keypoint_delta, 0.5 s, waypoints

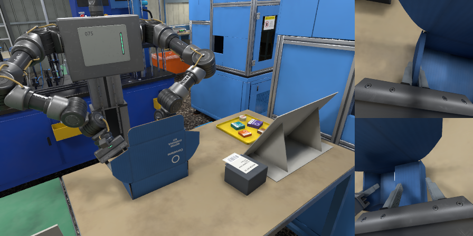R -213 543 706, 52 82 -24, -73 29 -62, 60. L -18 604 823, 25 87 -42, -86 0 -52, 9. Base. Camera 633, -2 43 90, 100 4 0

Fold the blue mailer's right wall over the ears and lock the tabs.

R534527523443531445452491476 L500514502511495497496495488 B500500500
